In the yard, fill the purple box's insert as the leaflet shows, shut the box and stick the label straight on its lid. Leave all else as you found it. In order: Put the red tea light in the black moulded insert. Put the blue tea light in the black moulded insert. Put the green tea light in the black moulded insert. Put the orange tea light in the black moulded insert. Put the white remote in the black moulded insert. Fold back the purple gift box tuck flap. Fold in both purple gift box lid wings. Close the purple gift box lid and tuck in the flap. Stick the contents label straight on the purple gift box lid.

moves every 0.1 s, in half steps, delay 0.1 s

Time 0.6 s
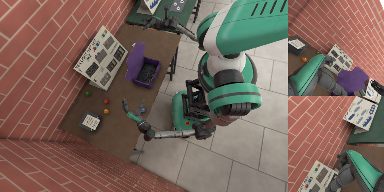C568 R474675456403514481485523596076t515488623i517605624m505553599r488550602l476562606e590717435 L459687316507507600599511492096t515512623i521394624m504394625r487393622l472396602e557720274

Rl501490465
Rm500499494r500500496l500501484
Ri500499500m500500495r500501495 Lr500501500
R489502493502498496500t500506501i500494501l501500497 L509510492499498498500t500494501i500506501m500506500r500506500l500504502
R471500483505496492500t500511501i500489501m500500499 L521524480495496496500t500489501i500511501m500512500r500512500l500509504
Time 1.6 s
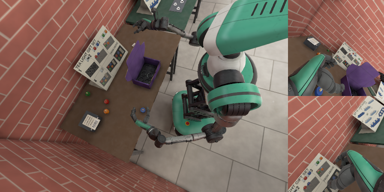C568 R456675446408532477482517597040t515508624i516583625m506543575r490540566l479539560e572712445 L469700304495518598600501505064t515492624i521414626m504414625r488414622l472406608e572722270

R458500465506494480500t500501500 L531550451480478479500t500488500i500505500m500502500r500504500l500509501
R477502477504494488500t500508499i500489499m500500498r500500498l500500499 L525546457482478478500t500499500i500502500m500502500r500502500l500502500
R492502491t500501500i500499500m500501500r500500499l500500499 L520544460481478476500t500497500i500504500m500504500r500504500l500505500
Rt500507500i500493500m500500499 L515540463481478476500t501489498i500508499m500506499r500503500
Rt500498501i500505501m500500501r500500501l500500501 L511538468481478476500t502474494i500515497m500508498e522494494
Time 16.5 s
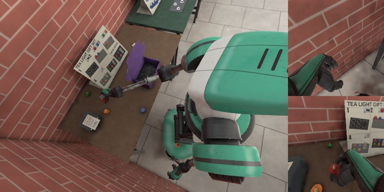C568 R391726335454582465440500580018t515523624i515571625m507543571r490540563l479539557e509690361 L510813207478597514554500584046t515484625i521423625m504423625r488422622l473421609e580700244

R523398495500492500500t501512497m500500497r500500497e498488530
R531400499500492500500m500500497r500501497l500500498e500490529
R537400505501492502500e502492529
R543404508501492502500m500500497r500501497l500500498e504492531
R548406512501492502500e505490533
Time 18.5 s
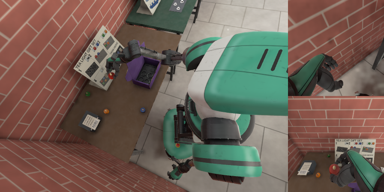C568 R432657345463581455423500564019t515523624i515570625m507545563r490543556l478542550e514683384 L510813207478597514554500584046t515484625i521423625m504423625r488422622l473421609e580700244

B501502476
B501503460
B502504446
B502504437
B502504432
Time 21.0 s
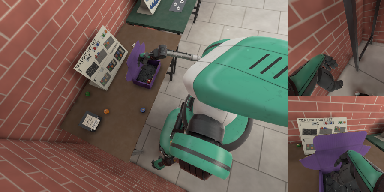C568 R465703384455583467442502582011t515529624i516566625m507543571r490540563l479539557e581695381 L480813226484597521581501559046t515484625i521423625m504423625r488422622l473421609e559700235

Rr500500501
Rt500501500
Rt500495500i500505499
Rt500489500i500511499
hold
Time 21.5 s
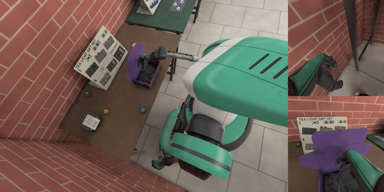C568 R465704385455583467442501582018t515523624i516570625m507543574r490540566l478539559e582695380 L480813226484597521581500559046t515484625i521423625m504423625r488422622l473421609e559700235

hold
hold
hold
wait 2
R501506498502492501500t500502500i500499500
R504510495506484502500t500507500i500495500m500500499r500500499
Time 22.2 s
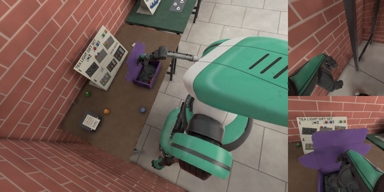C568 R465704385455583467442501581031t515515624i515579625m507543574r490540566l478539559e582695380 L480813226484597521581500559046t515484625i521423625m504423625r488422622l473421609e559700235

R506512495508476503500t500501500i500499500m500500501r500500501
R506512495509470504500
R506512495509466504500m500500501r500500501
R506512495509466504500
R506510495509464504500
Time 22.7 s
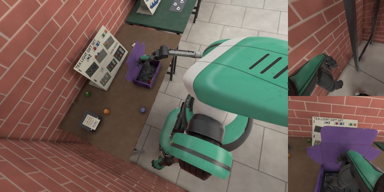C568 R467707383461584463423493564029t515516624i515578625m507543575r490540567l478539559e587691385 L480813226484597521581500559046t515484625i521423625m504423625r488422622l473421609e559700235

R506510495510464503500
R504510495511464505500
R504510495511464505500
R505510496509466504500
R505510496509466504500
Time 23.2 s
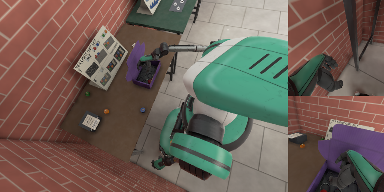C568 R468709382471587460407485534029t515516624i515578625m507543575r490540567l478539559e590682393 L480813226484597521581500559046t515484625i521423625m504423625r488422622l473421609e559700235

R506510495509464504500
R505508494511464505500
R504510495511464505500
R505512496512464504500
R506510495510466503500
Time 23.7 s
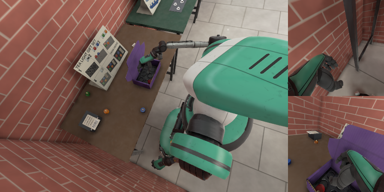C568 R470711380480589460402479501029t515516624i515578625m507543575r490540567l478539559e588677398 L480813226484597521581500559046t515484625i521423625m504423625r488422622l473421609e559700235

R505510494509466504500
R505510494511464505500
R505510494512464504500
R505510494510464503500
R505510494510464503500
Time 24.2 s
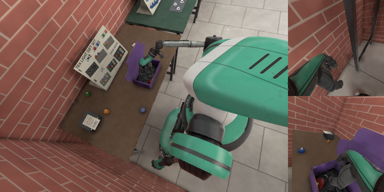C568 R472713379489593464408476468029t515516624i515578625m507543575r490540567l478539559e582678398 L480813226484597521581500559046t515484625i521423625m504423625r488422622l473421609e559700235

R505510494511464505500
R506510495511466505500
R506510495510466503500
R505510494510464503500
R505510494510464503500
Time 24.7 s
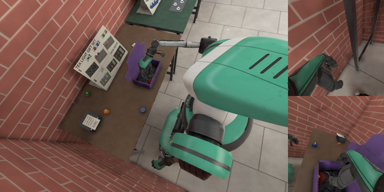C568 R473715377495595470423477441029t515516624i515578625m507543575r490540567l478539559e575679398 L480813226484597521581501559046t515484625i521423625m504423625r488422622l473421609e559700235

R505510494510466503500
R506512492509466504500
R506512492511466505500
R507512493512466504500
R507512493510468503500
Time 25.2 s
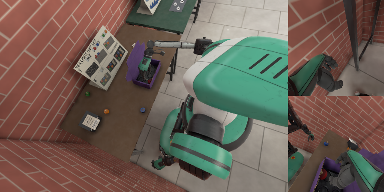C568 R475718376499598480450482415029t515516624i515578625m507543575r490540567l478539559e568680398 L480813226484597521581500559046t515484625i521423625m504423625r488422622l473421609e559700235

R506510495506476502500
R505508494504484501500
R502506497
R501504498502498501500
hold
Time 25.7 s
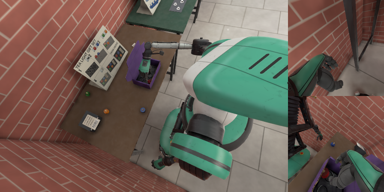C568 R477720374501599485464486408029t515516624i515578625m507543575r490540567l478539559e564680398 L480813226484597521581500559046t515484625i521423625m504423625r488422622l473421609e559700235

hold
hold
R503516500
R504528498
R505538494
R505538494
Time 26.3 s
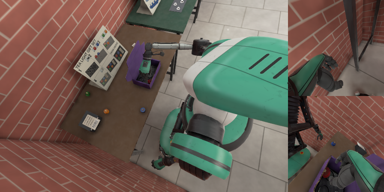C568 R477723374501599485464486408029t515516624i515578625m507543575r490540567l478539559e564680397 L480813226484597521581500559046t515484625i521423625m504423625r488422622l473421609e559700235

R505536496
R504530498
R501518498
R500506500500500500500
hold
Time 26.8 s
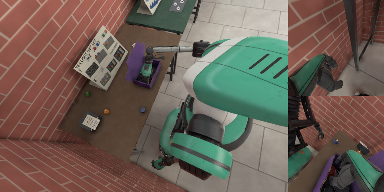C568 R478730373501599485464486408029t515516624i515578625m507543575r490540567l478539559e565682395 L480813226484597521581500559046t515484625i521423625m504423625r488422622l473421609e559700235

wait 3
R500504500
R500506500
R501510498
R501512498
R501514498
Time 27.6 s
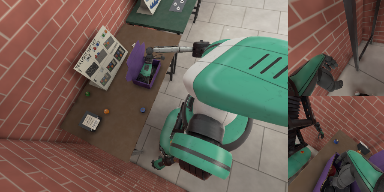C568 R478731373501599485464486408029t515516624i515578625m507543575r490540567l478539559e565683395 L480813226484597521581500559046t515484625i521423625m504423625r488422622l473421609e559700235

R501514498
R501514498
R501514498
R502514497
R501514498
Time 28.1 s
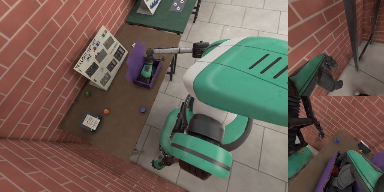C568 R478734373501599485464486408029t515516624i515578625m507543575r490540567l478539559e565683395 L480813226484597521581500559046t515484625i521423625m504423625r488422622l473421609e559700235

R501512498
R501510498i499500501
R501508498
hold
hold
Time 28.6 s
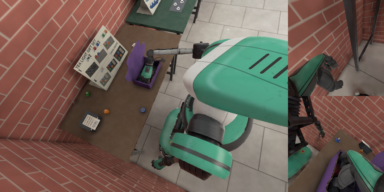C568 R479737372501599485464486408029t515516624i515578626m507543575r490540567l478539559e565684394 L480813226484597521581500559046t515484625i521423625m504423625r488422622l473421609e559700235

Rt500503500i500496499
Rt500505500i500493499
hold
Rt500504500i500496500
Rt500504500i500496500
hold
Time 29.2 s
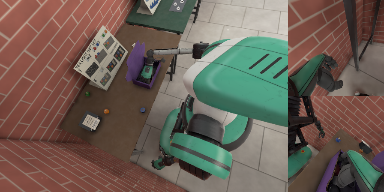C568 R479737372501599485464486408022t515521624i515572625m507543575r490540567l478539559e565684394 L480813226484597521581500559046t515484625i521423625m504423625r488422622l473421609e559700235

Rt501500500i501499500
Rt500505499i501495499m500500499r500500499
Rt501510498i502490498m500500497r500500497l501500497
Rt501512497i502488497
Ri501489498m500500497r500500497
Rt501512498i501488498m500500497r500500497l501501497
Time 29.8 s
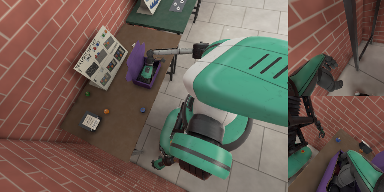C568 R479737372501599485464486408019t515523624i516570625m507543572r490540564l479539557e565684394 L480813226484597521581500559046t515484625i521423625m504423625r488422622l473421609e559700235

Rm500500497r500500497
Ri501488497m500500497r500500497
Rm500500497r500500497l500500498
R499500502
R493488507m500500497r500501497l500500498
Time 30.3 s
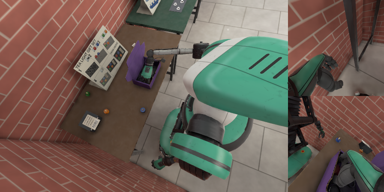C568 R479737372501599485464486408018t515523624i515569625m507543568r490540560l479540554e565684394 L480813226484597521581500559046t515484625i521423625m504423625r488422622l473421609e559700235

R485472514
R484458518
R486452522498500499500m500501498r500501499l500501499
R489460519495510496500
R489472515491520496500
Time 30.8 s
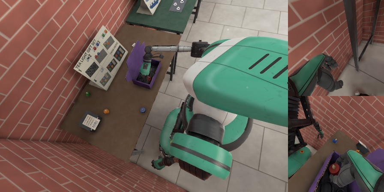C568 R476728376501599484464486408019t515523624i515569625m507544564r490541557l479540552e562682396 L480813226484597521581500559046t515484625i521423625m504423625r488422622l473421609e559700235

R491484509487528493500m500501499r499501499l500501500
R494492505485532494500
R495496504485534494500
R496498505485534494500
R496500505485532494500e528500503
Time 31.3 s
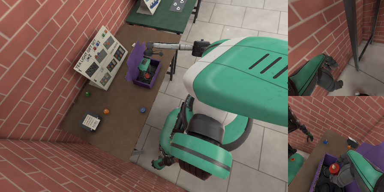C568 R473723378501596473442478422019t515523624i515569625m507545563r490542556l478542551e566682396 L480813226484597521581500559046t515484625i521423625m504423625r488422622l473421609e559700235

R498502503485532494500
R496502502486534495500
R496500502486534495500
R499500502486532495500
R496500502485534494500
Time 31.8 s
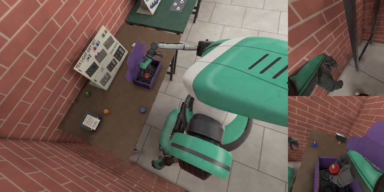C568 R472723379496592461420474446019t515523624i515569625m507545562r490542556l478542551e573683396 L480813226484597521581500559046t515484625i521423625m504423625r488422622l473421609e559700235

R496502502485534494500
R496500502487534493500
R496502502487534493500
R496502502486532495500
R497502500486532495500
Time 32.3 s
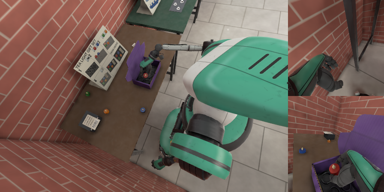C568 R471722379488587452406474477019t515523624i515569625m507545562r490542556l478542551e581683395 L480813226484597521581500559046t515484625i521423625m504423625r488422622l473421609e559700235

R496500502486534495500
R496500502485534494500
R497502500485532494500
R497502500485532494500
R496502502486534492500
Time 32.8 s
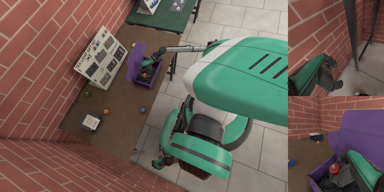C568 R470722379477581446403479510019t515523624i515569625m507545562r490542556l478542551e587682394 L480813226484597521581500559046t515484625i521423625m504423625r488422622l473421609e559700235

R496502502486534492500
R494502501485532494500
R494502501483532493500
R494502501483532493500
R493502500485530494500e505518479
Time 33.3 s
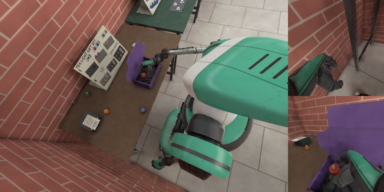C568 R468722380465575443409489541019t515523624i515569625m507545562r490542556l478542551e591683392 L480813226484597521581500559046t515484625i521423625m504423625r488422622l473421609e559700235

R493502500486528492500
R494502501489522495500
R494504501492516497500
R496502499497508498500
R498502499
